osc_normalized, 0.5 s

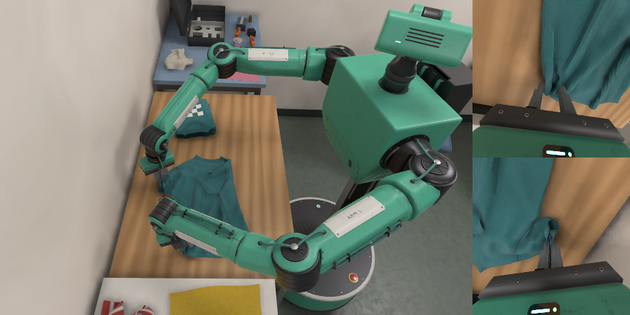R 740 -159 39, 6 0 -100, 94 35 5, 3. L 688 122 33, -17 0 -99, -99 1 17, 30. Base. Camera 684 582 999, -20 -62 -76, -97 25 5

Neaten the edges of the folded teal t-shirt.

[-0.001, 0.011, -0.001, 0.000, 0.000, 0.000, 0.99, -0.084, 0.078, 0.251, 0.002, -0.104, 0.000, 0.40, 0.000, 0.000, 0.000]
